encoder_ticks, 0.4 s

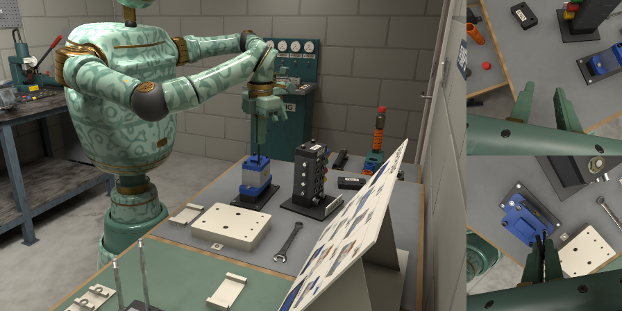R joints 83 17 -62 74 124 -140 -132, 557 -108 191, 1 0 -100, 84 -54 0, 5. L joints 106 55 -106 119 -127 59 24, 516 173 176, 48 -32 -82, -54 -84 0, 30. Torso joints 351. Base. Camera 908 -999 506, -41 84 -35, 90 43 0
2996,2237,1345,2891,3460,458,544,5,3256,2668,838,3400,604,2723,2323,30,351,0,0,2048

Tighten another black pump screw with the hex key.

3072,2265,1212,2885,3472,598,1081,0,3256,2668,838,3399,605,2723,2322,30,351,0,0,2048
